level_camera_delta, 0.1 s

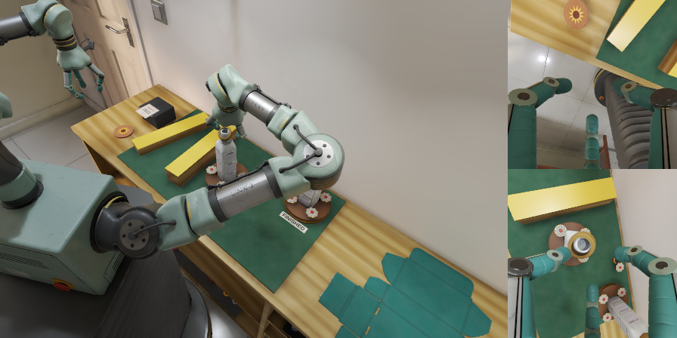R -50 584 692, -2 89 46, 99 -6 16, 62, tips 0 -39 146, 34 19 147, -34 20 147. L -551 579 855, 1 100 0, 98 -1 21, 59, tips 0 38 146, 33 -19 146, -32 -19 146. Base. Camera 898, 3 75 66, 100 -4 0

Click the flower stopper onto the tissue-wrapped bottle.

R481515498507499502501t500500500i500500500m500500500 L500500500500500500500t500500500i500499500m500500500 B500500500
